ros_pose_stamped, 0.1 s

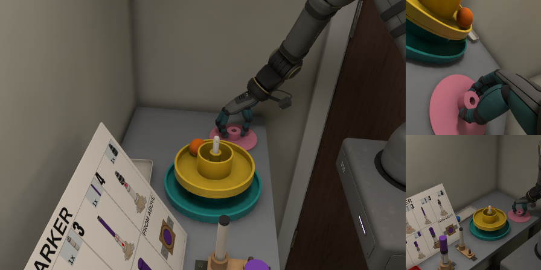R 398 -229 20, 0 0 -100, 98 18 0, 29, tips 13 18 104, 18 60 105, 3 60 105. Base. Camera 442 597 593, 3 -81 -58, -100 -8 5
pose: {position: {x: 0.3976, y: -0.2293, z: 0.0200}, orientation: {x: -0.641, y: -0.768, z: 0.001, w: 0.001}}
gripper: {position: 0.0290}
thumb: {thumb_x: 0.0128, thumb_y: 0.0182, thumb_z: 0.1041}
index: {index_x: 0.0180, index_y: 0.0597, index_z: 0.1052}
middle: {middle_x: 0.0029, middle_y: 0.0599, middle_z: 0.1050}
base: {forward: 0.0000, left: 0.0000, turn_left: 0.000}

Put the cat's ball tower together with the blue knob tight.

pose: {position: {x: 0.3982, y: -0.2273, z: 0.0379}, orientation: {x: -0.641, y: -0.768, z: 0.001, w: 0.001}}
gripper: {position: 0.0140}
thumb: {thumb_x: 0.0145, thumb_y: 0.0361, thumb_z: 0.0995}
index: {index_x: 0.0168, index_y: 0.0467, index_z: 0.1022}
middle: {middle_x: 0.0040, middle_y: 0.0534, middle_z: 0.1030}
base: {forward: 0.0001, left: -0.0001, turn_left: 0.000}
